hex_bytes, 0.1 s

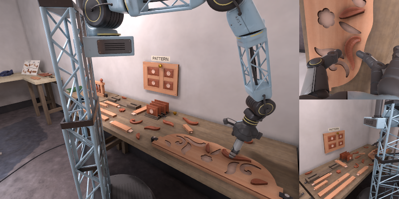R 416 529 659, -15 98 16, 60 -3 80, 43, tips 0 -34 176, 30 124 157, 0 32 178, -30 125 157. Camera 584, -1 35 94, 100 2 0

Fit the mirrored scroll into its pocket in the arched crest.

82F82D7697B577F84CB8C800800800800800800800800800800800800
